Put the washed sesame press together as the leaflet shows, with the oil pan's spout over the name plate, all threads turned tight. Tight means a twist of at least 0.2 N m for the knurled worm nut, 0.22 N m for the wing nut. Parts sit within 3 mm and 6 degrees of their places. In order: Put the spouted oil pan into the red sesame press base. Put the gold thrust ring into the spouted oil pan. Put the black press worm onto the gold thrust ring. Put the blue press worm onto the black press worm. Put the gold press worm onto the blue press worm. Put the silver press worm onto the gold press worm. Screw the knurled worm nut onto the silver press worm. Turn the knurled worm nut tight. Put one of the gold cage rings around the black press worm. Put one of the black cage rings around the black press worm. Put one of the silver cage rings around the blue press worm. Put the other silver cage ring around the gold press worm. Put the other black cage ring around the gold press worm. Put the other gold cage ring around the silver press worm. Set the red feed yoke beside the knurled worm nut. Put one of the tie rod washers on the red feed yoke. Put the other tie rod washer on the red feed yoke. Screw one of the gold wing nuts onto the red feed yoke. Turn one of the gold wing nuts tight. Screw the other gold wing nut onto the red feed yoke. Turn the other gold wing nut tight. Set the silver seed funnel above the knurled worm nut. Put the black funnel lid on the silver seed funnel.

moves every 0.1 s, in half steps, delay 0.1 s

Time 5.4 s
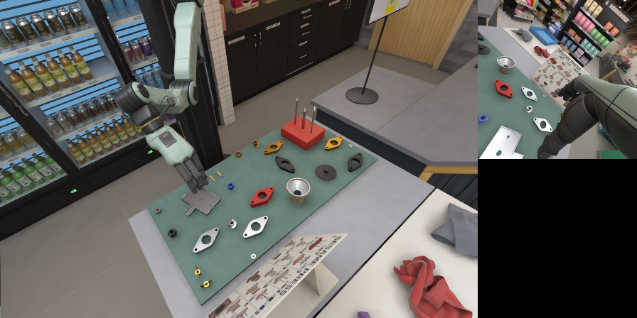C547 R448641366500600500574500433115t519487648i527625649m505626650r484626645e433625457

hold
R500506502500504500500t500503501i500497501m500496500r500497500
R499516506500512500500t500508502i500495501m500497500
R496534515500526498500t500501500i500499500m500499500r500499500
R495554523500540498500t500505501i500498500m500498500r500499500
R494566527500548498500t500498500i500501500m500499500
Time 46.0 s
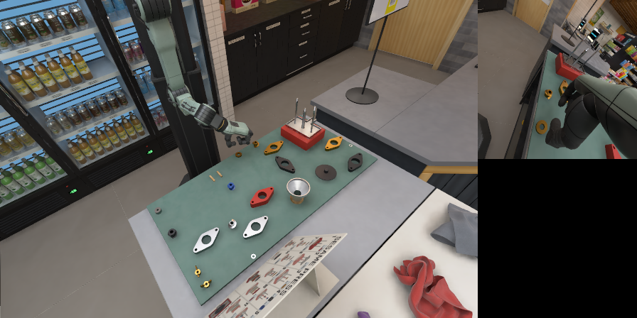C547 R482696452502600501595498532018t522531627i523582629m508553588r487549579e409656508

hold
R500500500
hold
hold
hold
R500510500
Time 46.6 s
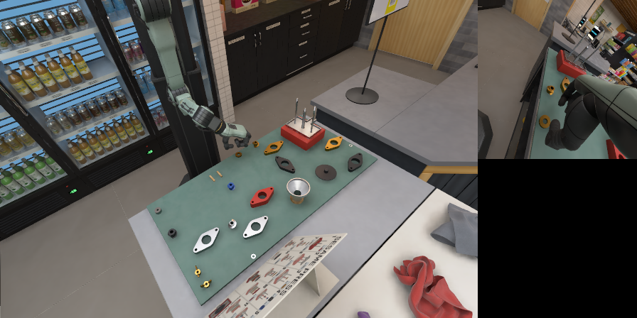C547 R480697451501600501595499531022t522528628i522585631m508553589r486549580e409656509

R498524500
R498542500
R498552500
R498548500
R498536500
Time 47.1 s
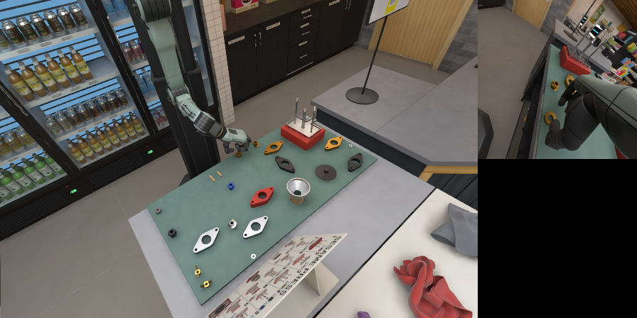C547 R479706451501600501595499531022t522528628i522585631m508553589r486549580e408656510

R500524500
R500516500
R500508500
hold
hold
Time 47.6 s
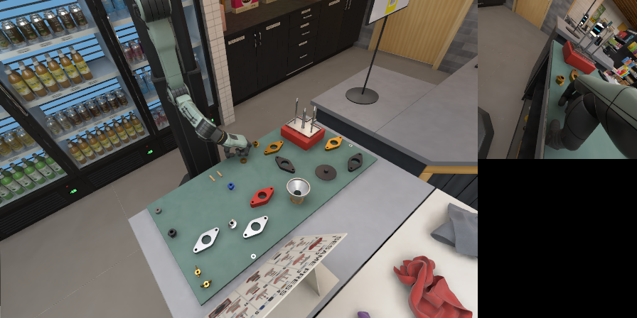C547 R479712451501600501595499531022t522528628i522585631m508553589r486549580e408656511

R500490500
R500476500
R500458500
R500448500
R500456500
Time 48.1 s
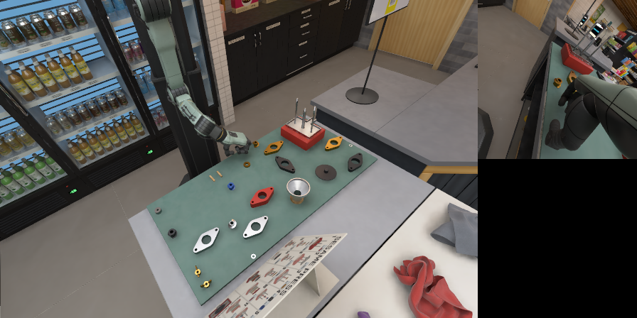C547 R479707451501600501595499531022t522528628i522585631m508553589r486549580e408656511

R500470500
R500484500500500500500
hold
hold
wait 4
R502502500
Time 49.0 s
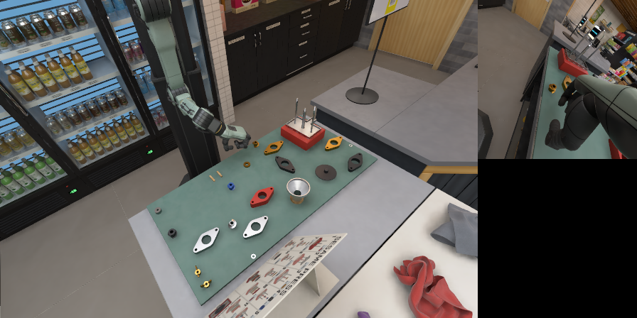C547 R479700451501600500595499531022t522528628i522585631m508553589r486549580e408656510

hold
hold
hold
R505498491500504500500
R512496480500510500500
R521494463500516500500
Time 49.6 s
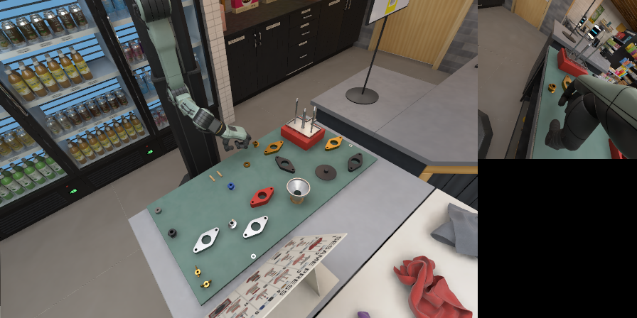C547 R480700451501600500595499530022t522528628i522585631m508553589r486549580e408656510

R529492448500522500500
R535492443500524500500
R533492445500524498500
R525492458498518498500
R513496476498512500500
